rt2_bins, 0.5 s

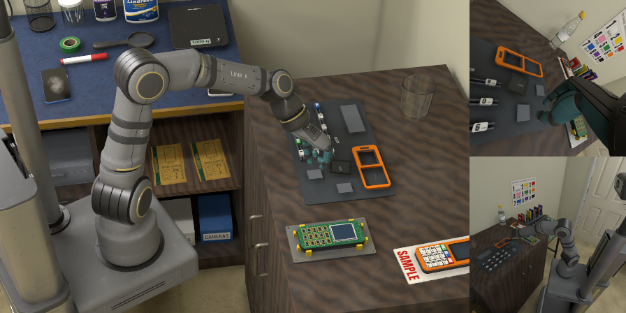R 493 -84 62, 0 0 -100, 45 -90 0, 7, tips 13 25 104, 13 52 105, 5 36 62. Base. Camera -300 -1044 1305, 37 61 -70, 85 -53 -1

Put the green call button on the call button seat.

0 142 173 128 126 128 189 230 128 127 128 128 129 128 128 128 128 128 128 128
